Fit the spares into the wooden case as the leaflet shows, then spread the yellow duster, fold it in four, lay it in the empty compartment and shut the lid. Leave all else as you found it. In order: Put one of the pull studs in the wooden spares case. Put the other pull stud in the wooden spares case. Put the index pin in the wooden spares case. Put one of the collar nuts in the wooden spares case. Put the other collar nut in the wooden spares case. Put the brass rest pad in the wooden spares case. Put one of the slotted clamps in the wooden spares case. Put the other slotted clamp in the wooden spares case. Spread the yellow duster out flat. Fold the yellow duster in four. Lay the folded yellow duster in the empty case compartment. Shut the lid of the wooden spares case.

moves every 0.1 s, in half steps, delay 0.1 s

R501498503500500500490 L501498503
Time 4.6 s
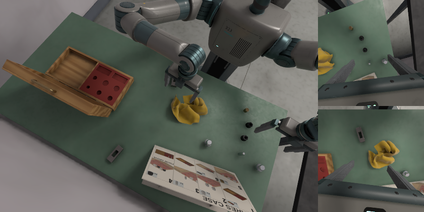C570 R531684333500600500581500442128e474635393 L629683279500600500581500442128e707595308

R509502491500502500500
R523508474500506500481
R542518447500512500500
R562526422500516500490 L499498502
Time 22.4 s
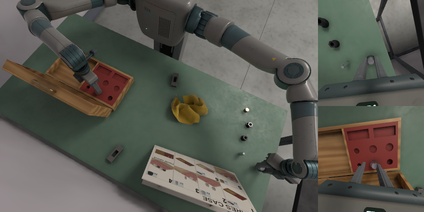C570 R424706349500600500574500433044e368649412 L635719250500600500575500434027e631637334

R392474617e438498637 L493410512
R390480620 L489384526
R393482620 L479380552
R397484617 L466390580e555466566
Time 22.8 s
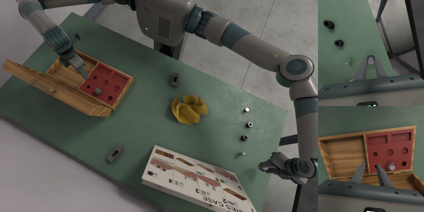C570 R408701365500600500574499433044e358648433 L634709251500600499575499433027e632633337

R404484607 L456410603
R412486600 L448422618
R425488585500500500500 L444430626
R439492567 L440434633
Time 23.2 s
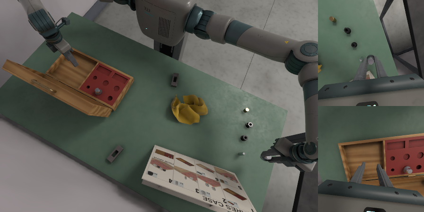C570 R392698383501600500574499433044e352651459 L628693266500600498575499434027e646630352

R457494547 L438434637
L436434641
L439436635e540542544
L443440628e528508545
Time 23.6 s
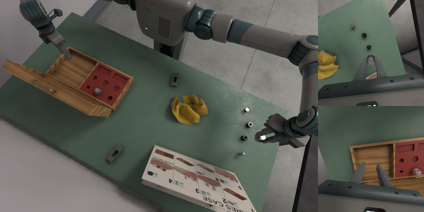C570 R385697390501600499574499433044e351652466 L619684283500600498575498434027e653636360

L453450609e518474546
L464460588e509448546
L476472562e505452537
Le501466523
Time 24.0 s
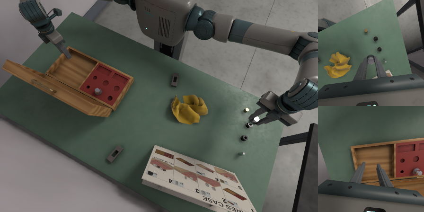C570 R385697391501600500574499433044e351652466 L611676300501600498575498434027e657636367

hold
hold
hold
L500496504
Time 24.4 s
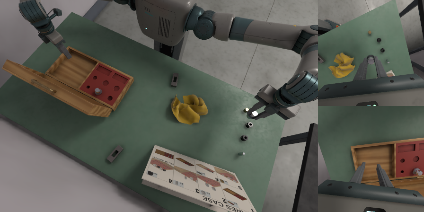C570 R385697390501600500574499433044e351652466 L610674304500600499575500434027e658632370

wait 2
L500498504
L500500504
L501504507500498500500
L500508509
L499512511500496500500e504506502
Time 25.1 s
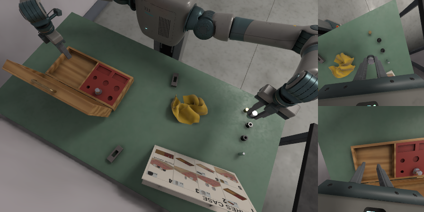C570 R385697390501600500574499433044e351652466 L610675305500600499575499434027e658633370

L495518513500496500500e504508502
L494522515500494500500
L491530518500494500500e507528499
L485532519500492500500e507544490
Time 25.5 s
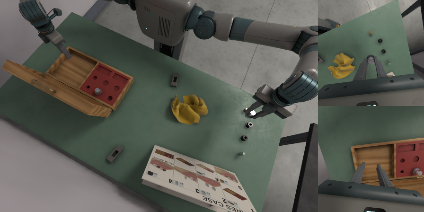C570 R385697390501600500574499433044e351652466 L609678306500600500577499436027e659636371

L482534517500492500500e506560480
L479530518e502572471
L478528516e499578468
L479524514500496500500e493580462
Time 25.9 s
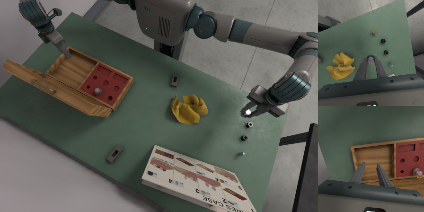C570 R385697390501600500574499433044e351652466 L607683308500600499579499439027e660642369

L480518512e493570467
L481516510e490558468
L478516511e488548471
L476516512
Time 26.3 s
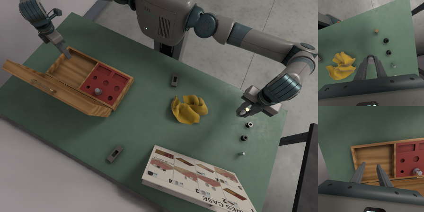C570 R385697390501600500574499433044e351652466 L603686310500600499580500440027e659653365

L471518512
L467518512e486536472
L462518511e484532471
Re502496501 L459518512e482526470
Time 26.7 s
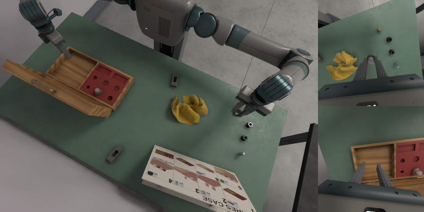C570 R385697390501600500574499433044e351652466 L599689311500600499580499440027e658658361

Re502496501 L454516514e479524466
Re502498501 L450516514e478520465
L444512515502502501500e474520459
Re502498496 L442510515502504501500e472512460
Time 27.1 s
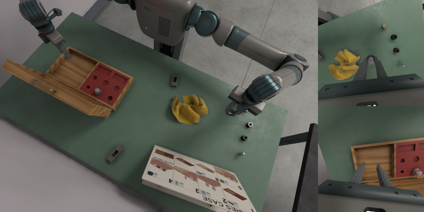C570 R385697390501600500574499433044e351651466 L593693313500600499580499440027e655661357

Re501500498 L439508517e470506459
L439506517500504500500e471502457
Re501498498 L436502518500504500500e468496458
L438498519500506500500e466492461
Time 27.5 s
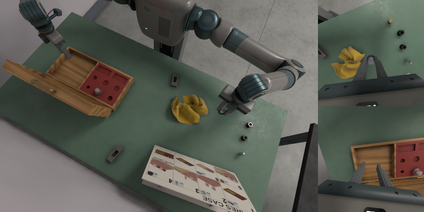C570 R385697390501600500574499433044e351651466 L582695315500600500579500439027e650663350

Re501496498 L438496519500506500500e467484460
L439494522499506502500e465480463
L440492523499506502500e466474466
Re500508496 L445490523499506502500e470472468
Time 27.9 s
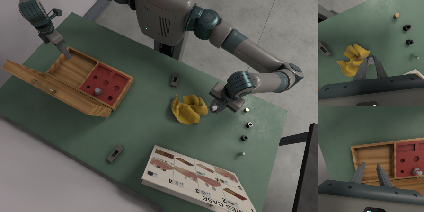C570 R385697390501600500574499433044e351650466 L573695318500600500577500436027e645660344

L449488523500506500500e470468471
L453486525500506500500e471466473
L456484524e476460478
L460484524502504501500e478462482
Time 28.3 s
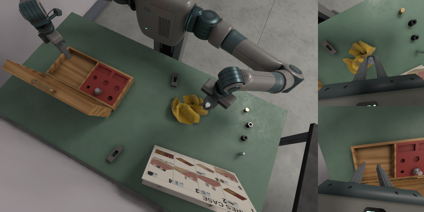C570 R385697391501600500574499433044e351651466 L565694320500600500575500434027e642656341

L465484522e481462485
L470484522e483462489
L475484521500502500500e486462492
L478482520e488458496
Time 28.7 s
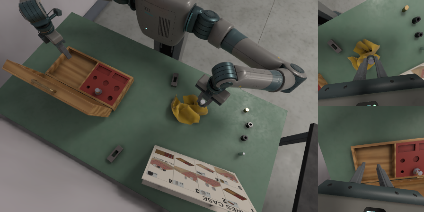C570 R385697391501600500574499433044e351651466 L560692324500600500574500433027e639650338

L482484520e490466497
L485484519e491464500
L489486517e493470501
L492486516e496472503
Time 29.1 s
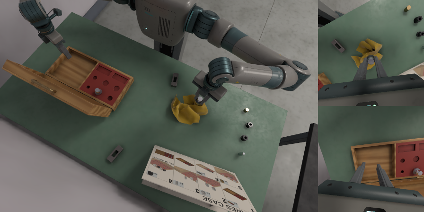C570 R385697391501600500574499433044e351651466 L556689326500600500573500432027e637645338

L495486513e495472504
L495488513500498500500e498476504
L497488510e498480504
L497490510e499486502
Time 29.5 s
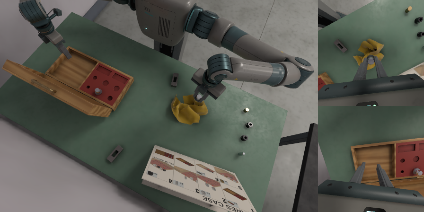C570 R385697391501600500574499433044e351651466 L555688329500600500574500432027e637640339

L500492509e498486504
L501494507500498500500e498486504
L500494504
hold
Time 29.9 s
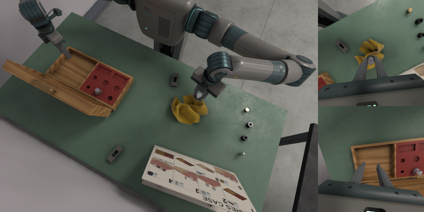C570 R385697391501600500574499433044e351651466 L555687329500600500574500433027e637638339

L501496503
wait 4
L502498501
hold
hold
R484498512 L478500504
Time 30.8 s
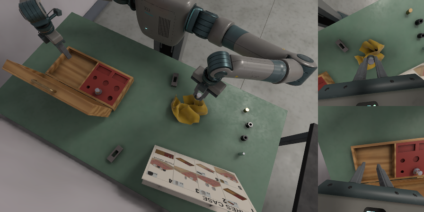C570 R385697391501600500574499433044e351651466 L555687330500600500575500433027e637638340

R466496521 L447502506
R445496532 L405506508
R433496537 L372508511
R435498536502500501500 L348510514e358438426
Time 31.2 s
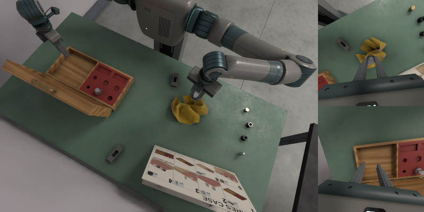C570 R380697393501600500574499433044e351652472 L547687330500600500575500433027e627632333

R447498531 L335510516e341440429
R466498521 L329512515e331444435
L327512514e324454442
L327514514e321464452
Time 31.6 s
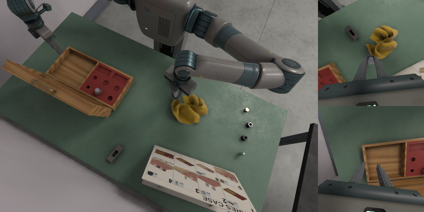C570 R372697397501600500574500433044e351653476 L525689331501600500575499433027e609625325

L326514516e320472463
L324514515e319482474
L324512515498500504500e318488484
L325512513e322496493
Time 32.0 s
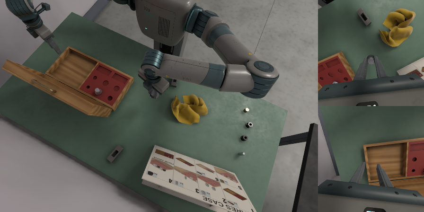C570 R371697398500600500574500433044e351653477 L498691333501600501575500433027e581620318

L327512514e324500503
L327512514e325506513
L330512513e329512522
L340516512e343520527
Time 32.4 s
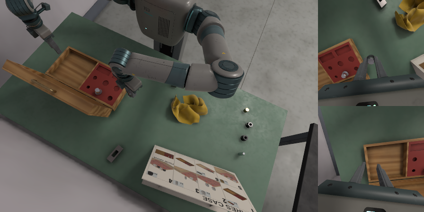C570 R371697398500600500574500433044e351653477 L471694335501600500574500433027e554619318

L358522510e361526527
R504496502 L393536509e394532520
L429550505e426536510
L462558503
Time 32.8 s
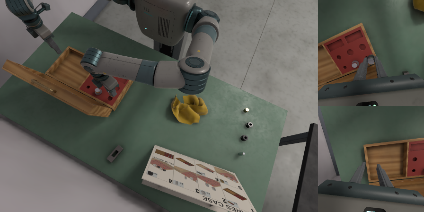C570 R371697398500600500574500433044e351653477 L448697337501600500574500433027e532622322

L485556499
L497540501
hold
hold
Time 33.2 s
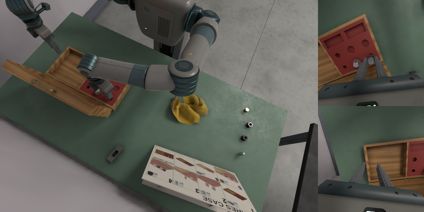C570 R371697398500600500574500433044e351653477 L443706337500600500575500433027e527627321

hold
hold
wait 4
R505498498 L503496499
hold
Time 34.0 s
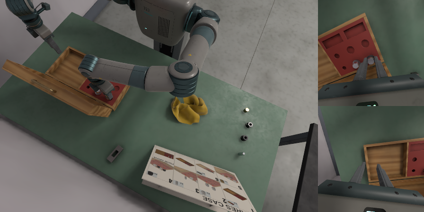C570 R371697398500600500574500433044e351653477 L443707337500600500574500433027e527628321

R507498499
hold
hold
hold
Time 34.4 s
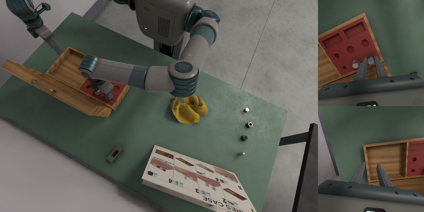C570 R371697398500600500574500433044e351653476 L443707337500600500574500433027e527628321

R502496501
L504502500
L504506500
L504510500
L502510501
L502512501
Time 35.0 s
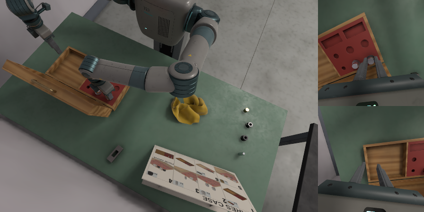C570 R371697398500600500574500433044e351653476 L443708337500600500574500433027e527628321

L502512501
L504512502
L504514502
L504512502
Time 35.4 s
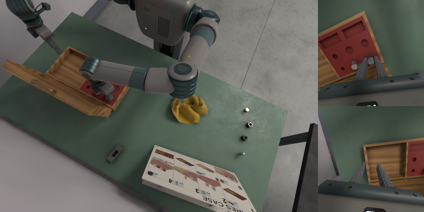C570 R371697398500600500574500433044e351653476 L443711337500600500574500433027e526630320

L504512500
L504508500
hold
hold
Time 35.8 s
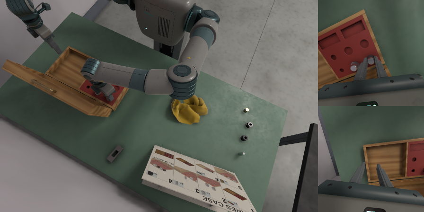C570 R371697398500600500574500433044e351653476 L443713337499600500574500433027e526631320

L502498501500500500500
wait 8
L502498501500500500517
hold
hold
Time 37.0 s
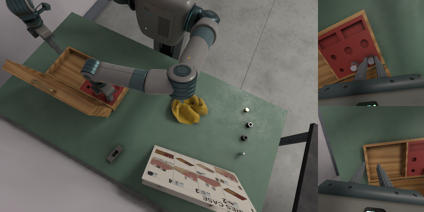C570 R371697398500600500574500433044e351653476 L443713337500600500574500433044e526631320

hold
L509486500
L516464495
L542448484
L583444467
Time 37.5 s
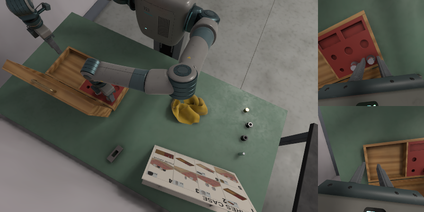C570 R371697398500600500574500433044e351653476 L444710336500600500574500433044e528629320

L621456451e617478472
L650472440e646484469
L662486435
L667492433
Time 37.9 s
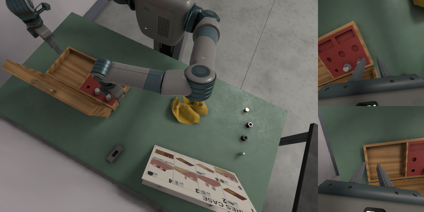C570 R371697398500600500574500433044e351653476 L458704330499600500574500433044e543626317

L669496434
L671498435499500497500e666516496
L672498433e664518506
L672498433e662520516
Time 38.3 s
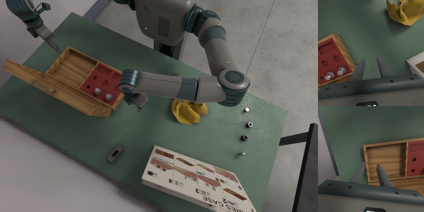C570 R371697398500600500574500433044e351653476 L484703320499600500574501433044e569628314

L670498432501500498503e660526524
L670498432
L670498432
L670498432
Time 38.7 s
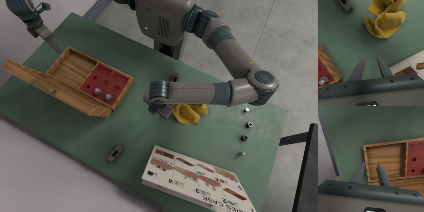C570 R371697398500600500574500433044e351653477 L510703309499600500574500433047e595631317

L670498432e635540552
L670498432e622534556
L670496432
L670498432
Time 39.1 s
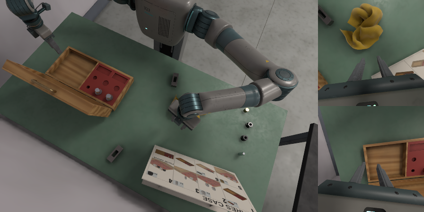C570 R372697397500600500574500433044e351653476 L535703298499600500574501433047e617637325

L670498432
L670498432
L670496432e571530554
L670496432
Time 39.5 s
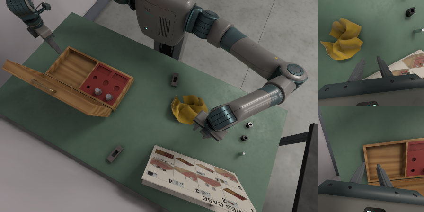C570 R372697397500600500574500433044e351653476 L561703288499600500574501433047e633644334

L668496431499500497503
L670498432
L665498434
L658498437
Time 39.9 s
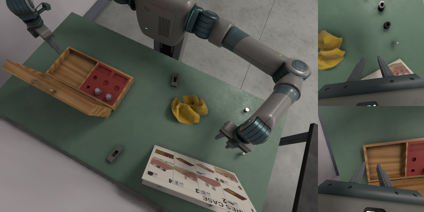C570 R372697397500600500574500433044e351653476 L590703276499600501574501433050e643649343

L636496446
L609496456e505498507
L573496469
L542496481
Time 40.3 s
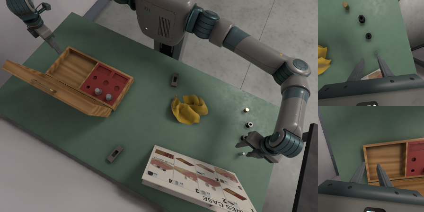C570 R372697397500600500574500433044e351653476 L609703269499600501574501433050e645651344

hold
hold
L502496501498500499500
hold
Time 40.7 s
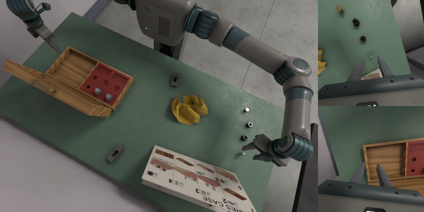C570 R372697397500600500574500433044e351653476 L615703266500600500574500433050e645650344

hold
L500514500498500499493
L500532500499500502490
L500550500
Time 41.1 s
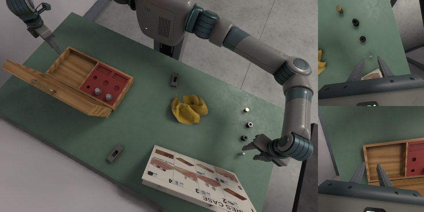C570 R372697397500600500574500433044e351653476 L615703266501600500574499433040e645650345

L500556500
L500556500
L499556502
L499550502
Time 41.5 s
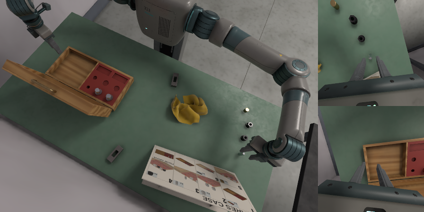C570 R372697397500600500574500433044e351653476 L615711266500600500574500433040e645652345

L499542502498500499500
L499526502
hold
hold
